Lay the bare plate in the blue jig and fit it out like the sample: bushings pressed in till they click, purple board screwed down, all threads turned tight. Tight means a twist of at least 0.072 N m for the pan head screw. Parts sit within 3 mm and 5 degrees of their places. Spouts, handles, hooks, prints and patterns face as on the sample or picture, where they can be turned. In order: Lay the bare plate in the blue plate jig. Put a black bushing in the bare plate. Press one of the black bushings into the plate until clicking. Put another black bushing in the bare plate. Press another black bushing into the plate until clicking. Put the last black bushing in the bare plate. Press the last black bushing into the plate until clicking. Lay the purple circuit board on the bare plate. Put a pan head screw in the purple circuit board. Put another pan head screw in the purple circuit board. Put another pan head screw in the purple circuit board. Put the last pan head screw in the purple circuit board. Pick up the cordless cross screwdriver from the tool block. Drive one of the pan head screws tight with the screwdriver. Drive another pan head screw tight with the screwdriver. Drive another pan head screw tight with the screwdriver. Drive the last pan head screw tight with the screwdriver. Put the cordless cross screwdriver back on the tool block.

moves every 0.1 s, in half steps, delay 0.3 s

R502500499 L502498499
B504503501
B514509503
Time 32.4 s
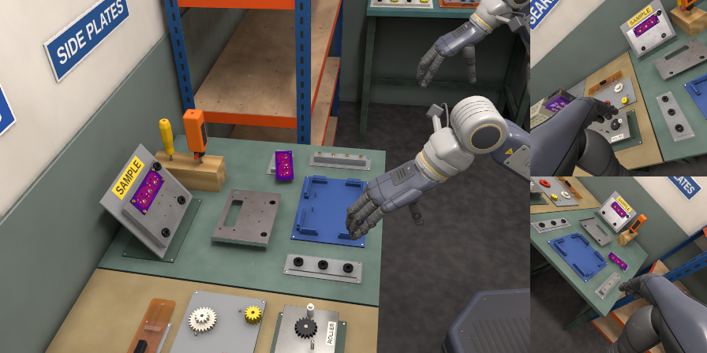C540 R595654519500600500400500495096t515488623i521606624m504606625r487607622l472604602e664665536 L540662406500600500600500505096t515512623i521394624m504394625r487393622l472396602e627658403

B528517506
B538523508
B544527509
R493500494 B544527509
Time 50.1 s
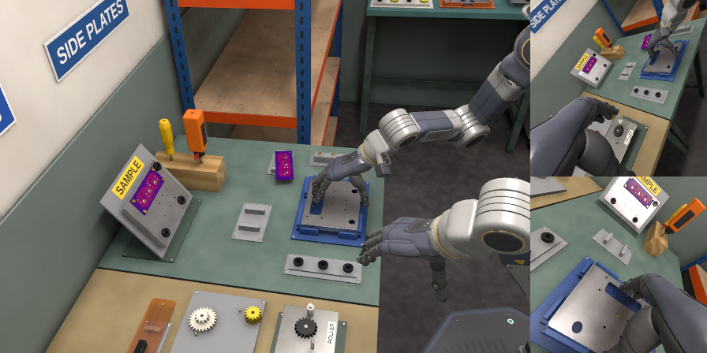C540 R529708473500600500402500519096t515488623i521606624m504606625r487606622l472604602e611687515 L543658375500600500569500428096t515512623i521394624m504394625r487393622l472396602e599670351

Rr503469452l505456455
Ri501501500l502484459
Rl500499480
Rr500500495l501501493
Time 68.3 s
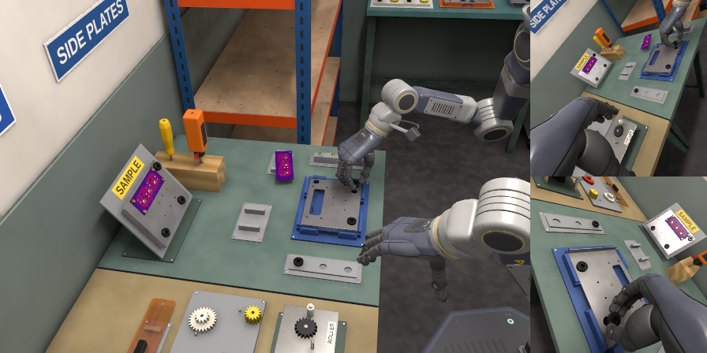C540 R539708490500600500408500460015t515530624i524559625m506561626r490542558l478541552e630687523 L543658375500600500569500428096t515512623i521394624m504394625r487393622l472396602e599670351

R502512499
R502510499
hold
R503502501
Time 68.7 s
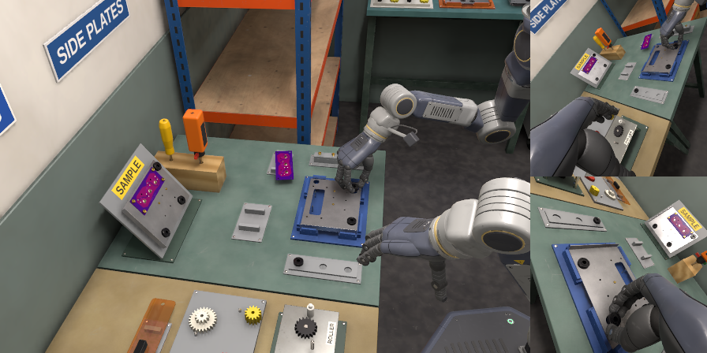C540 R539711489500600500408500460015t515529624i524559625m507560625r490542558l478541552e631688521 L543658375500600500569500428096t515512623i521394624m504394625r487393622l472396602e599670351

hold
hold
Rt500506499i500499500m500495499
Rt500502500m500498500
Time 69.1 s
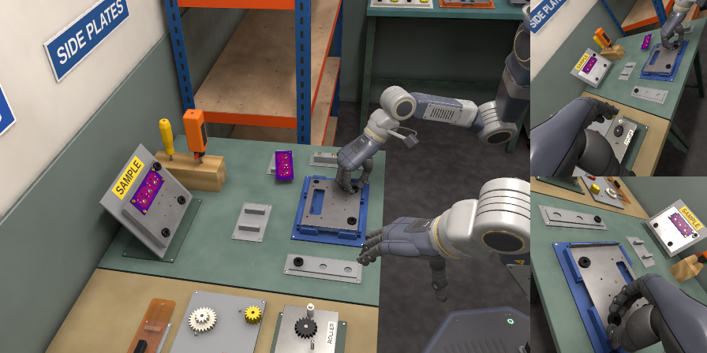C540 R539712489500600500408500460015t514530624i524559625m507561625r490542558l478541552e632688521 L543658375500600500569500428096t515512623i521394624m504394625r487393622l472396602e599670351

Rt500499500i500501500m500501500
Rt500497500i500502500m500502499
Rt500496500i500503500m500503499
Rt500494500i500504500m500504500
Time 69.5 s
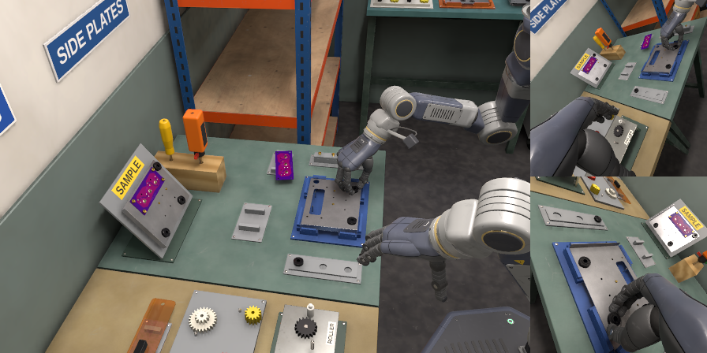C540 R539712489500600500408500460015t514530624i524559625m507561626r490542558l478541552e632688521 L543658375500600500569500428096t515512623i521394624m504394625r487393622l472396602e599670351

Rm500503500
Rt501494501
Rt501493501
Rt501493501
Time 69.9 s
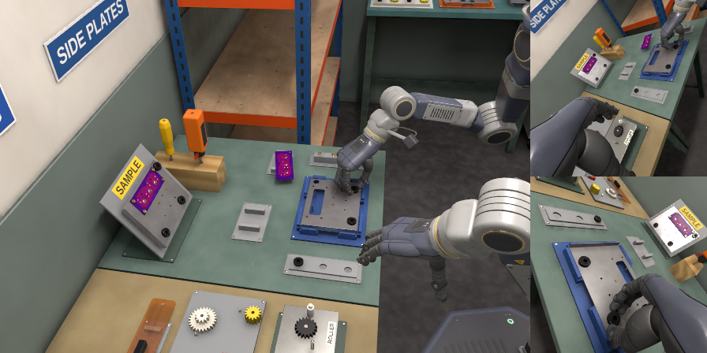C540 R539712490500600500408500460021t514529624i524563625m507565625r490542558l478541552e632688521 L542658375500600500569500428096t515512623i521394624m504394625r487393622l472396602e599670351

R503498501t501492501
R503490501t501491501
R502484499
R489484493t502493501
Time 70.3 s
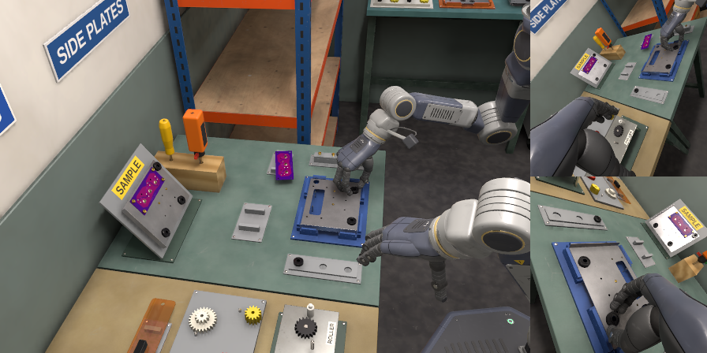C540 R539712490500600500408500460023t514528623i524564625m507567625r490542558l478541552e632688521 L542658375500600500569500428096t515512623i521394624m504394625r487393622l472396602e599670351

R477488489501500502500t501502500i500502500m500501500r500500502l501499502
R479498490t500506500i500503500l501499504
R487508494r500497504l500499503
R495514498t500504500r500497504
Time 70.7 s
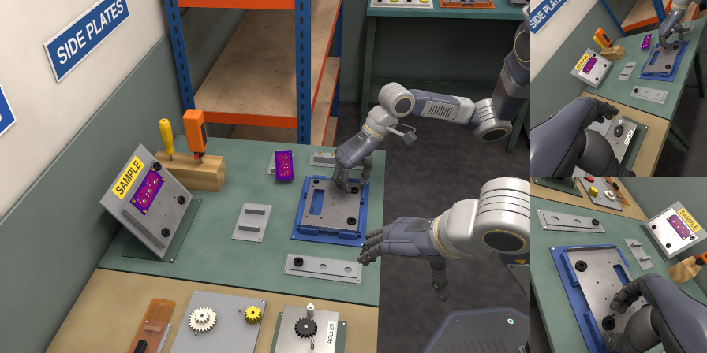C540 R536709488500600500408500460031t515520625i524565625m507567625r490542558l478540552e627686524 L543658375500600500569500428096t515512623i521394624m504394625r487393622l472396602e599670351

R502516499m499500500r500498504l500500502
R503524501r500500502
R500530500t500502500r500501502
R500536500l500500502
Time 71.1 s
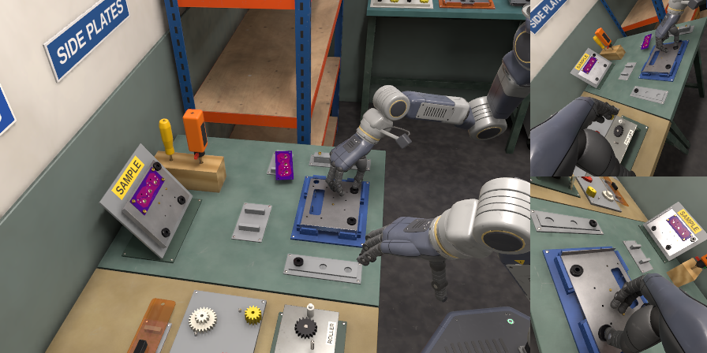C540 R534710488499600500408500460028t515525624i524567625m507568625r490539563l478539556e626686524 L543657375500600500569500428096t515512623i521394624m504394625r487393622l472396602e599670351

R501542502
R501542502t501502501r500500501
Rt501502501l501500501
hold
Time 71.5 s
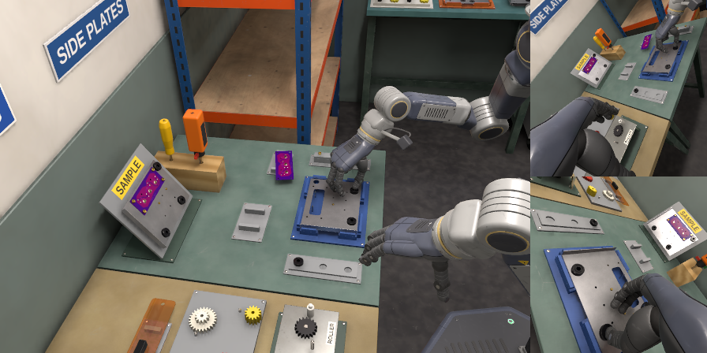C540 R535711487500600501408500460027t514526623i524567625m506568625r490540565l478539558e626686523 L543657374500600500569501428096t515512623i521394624m504394625r487393622l472396602e599670351

Rt502501502
R498540501t502498502i500503500m500503500
R498532501
R498520501t503497502
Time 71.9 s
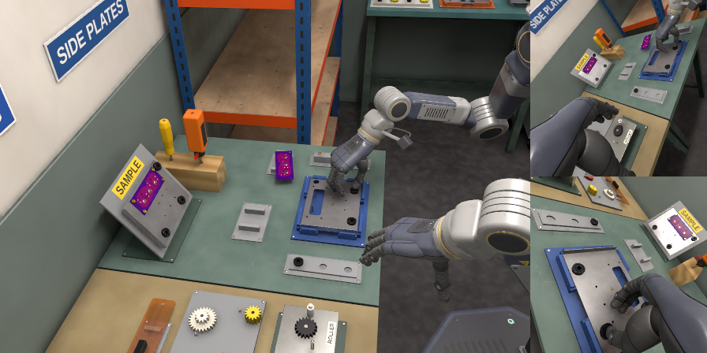C540 R535711487500600501408501460026t514526623i524567625m506568625r490540566l479539559e625686524 L543657374500600500569501428096t515512623i521394624m504394625r487393622l472396602e599670351

R497498497496502501500e501500502
R491478486497506503500t503497501
R477470460498514505500
R465476432499520504500t499500499
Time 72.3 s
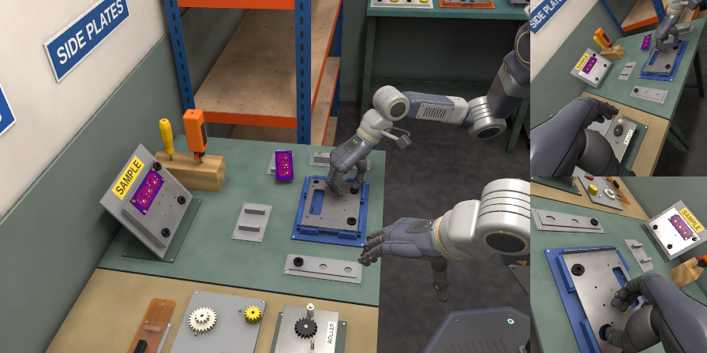C540 R534710487502600501408502461031t515524625i524570625m506570625r490540566l479539559e624686525 L542658375500600500569500428096t515512623i521394624m504394625r487393622l472396602e599670351

R456490416501526502500
R451498412500528500500
R447500413501528502500e407474466
R447500413499528503500e408468457
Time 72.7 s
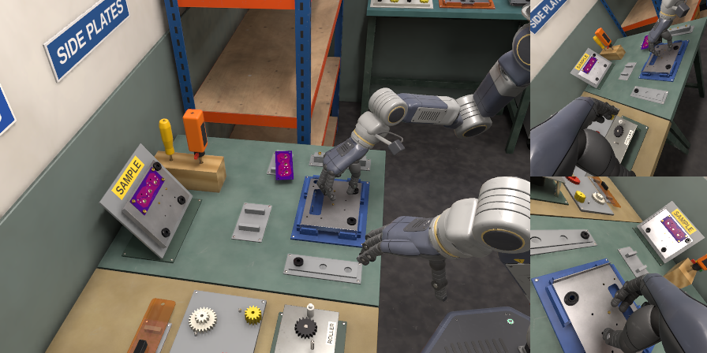C540 R526706474500600500403500474032t516523625i524570625m506570625r490540566l479539559e611684523 L543657375500600500569500428096t515512623i521394624m504394625r487393622l472396602e599670351

R449498412499528503500
R451498412499528503500
R450498410499528503500
R451498413500526500500
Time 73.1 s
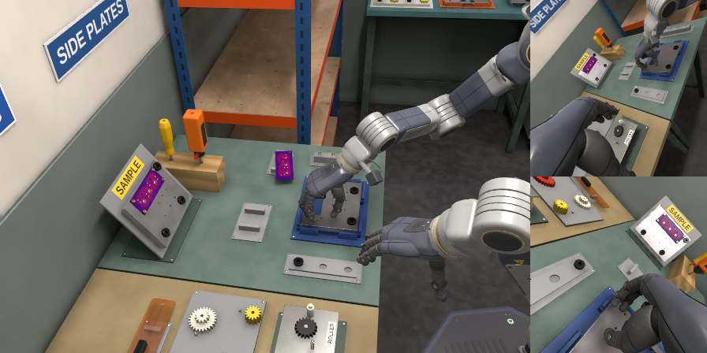C540 R514706455500600501400500495032t516523625i524570625m506570625r490540566l479539559e591677513 L542658375500600500569500428096t515512623i521394624m504394625r487393622l472396602e599670351

R461504429500522500500
R473512448499516503500
R488518473499508503500
R498518494
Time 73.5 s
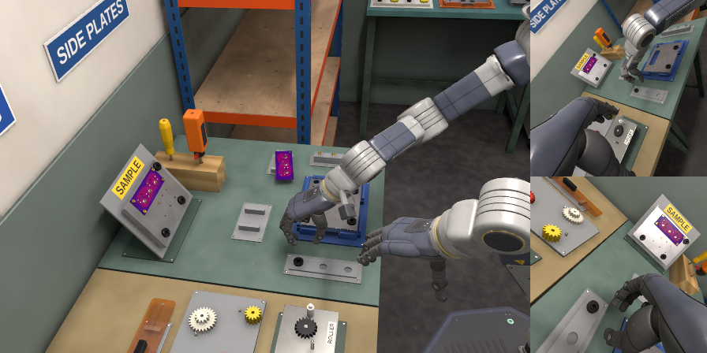C540 R503707436501600501401500515032t516523625i524570625m506570625r490540566l479539559e576669495 L542658374500600500569500428096t515512623i521394624m504394625r487393622l472396602e599670351

R501512504
hold
R503500501
hold
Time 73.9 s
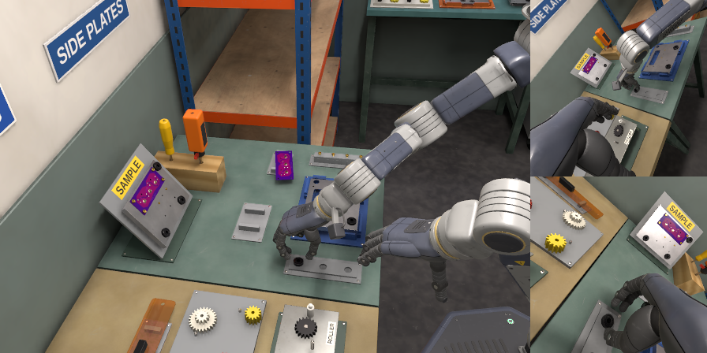C540 R501710433500600500402500519032t516523625i524570625m506570625r490540566l479539559e575668491 L543658374500600500569500428096t515512623i521394624m504394625r487393622l472396602e599670351

R503500501
R503508501e496496501
R503516501499502498500
R501518502
R502516499
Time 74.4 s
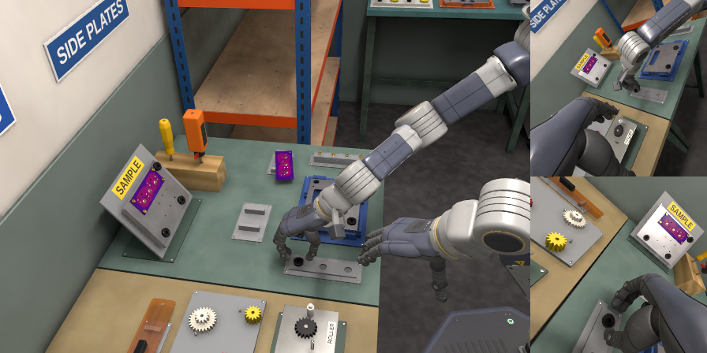C540 R501711433499600500402499519032t516523625i524570625m506570625r490540566l479539559e576668491 L543658375500600500569500428096t515512623i521394624m504394625r487393622l472396602e599670351

R503510501
hold
hold
hold
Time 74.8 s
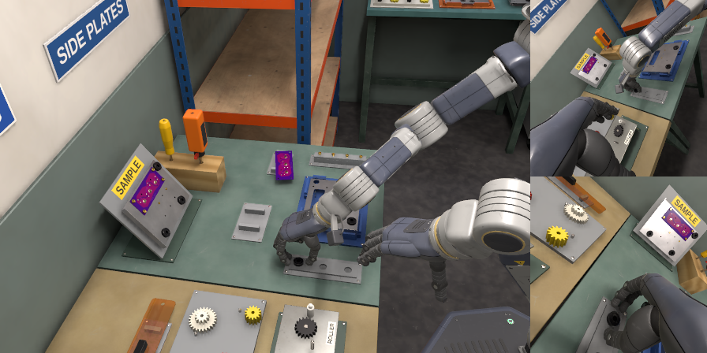C540 R502715432501600500402500519032t516523625i524570625m506570625r490540566l479539559e576668491 L542658375500600500569500428096t515512623i521394624m504394625r487393622l472396602e599670351

Rt499506500i500495500m500495500
hold
Rt500506500i499495500m500495500
Rt500505500i499494500m500495500
Rt500505500i500495500m500495500
Rt500505500i500494500m500495500
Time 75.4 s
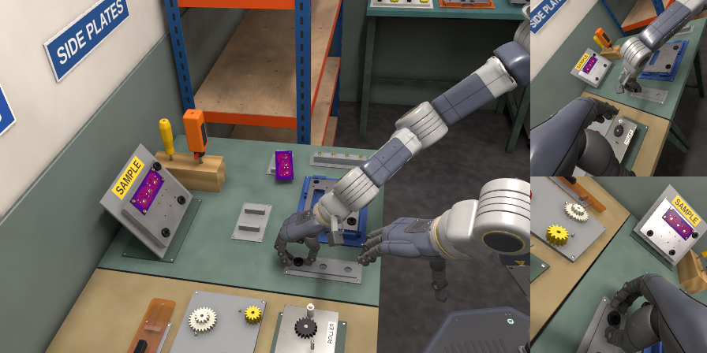C540 R502715433500600500402500519025t515527625i524567626m506567625r490540566l479539559e576668491 L543658375500600500569500428096t515512623i521394624m504394625r487393622l472396602e599670351

Rt500503499i500498499m500499499
Rt501507498i499497499m500498499r500501499l500500499
Rt501509497m500497498r500500497l500500497
Rt501509498i499496499m500496499
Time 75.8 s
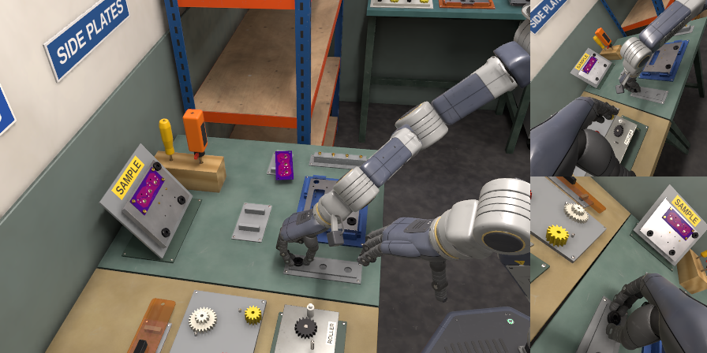C540 R502715433500600500402500519017t515530625i524561626m506562626r490540566l479539559e576668491 L543658375500600500569500428096t515512623i521394624m504394625r487393622l472396602e599670351

Ri499495499r500500497
Rr500500497l501501498
Rl501501498
Rm500496498r500500497l500501498
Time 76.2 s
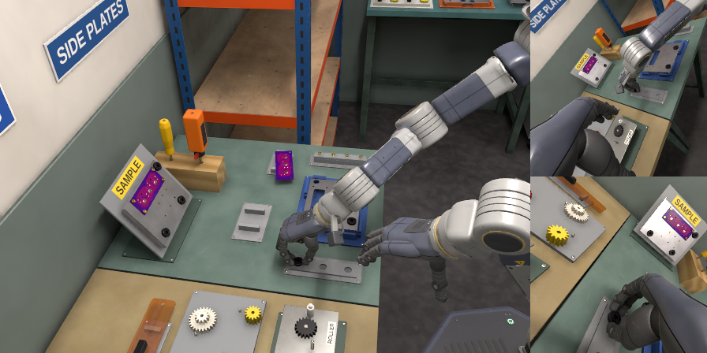C540 R502715433500600500402500519016t515532625i524562626m506563626r490540563l479539557e576668491 L543658375500600500569500428096t515512623i521394624m504394625r487393622l472396602e599670351

hold
Rr500501498l500500498
R503494501
R503482501
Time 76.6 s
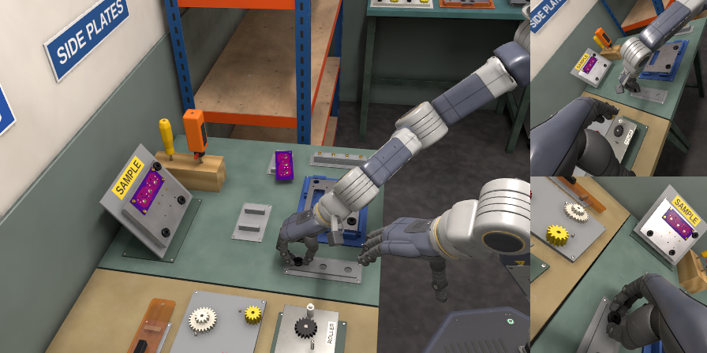C540 R502715433500600500402500519016t515532625i523561626m506562626r490540560l479541554e576668491 L543658375500600500569500428096t515512623i521394624m504394625r487393622l472396602e599670351

R503468508r499501499l500501499
R504456516
R510458539
R517472568
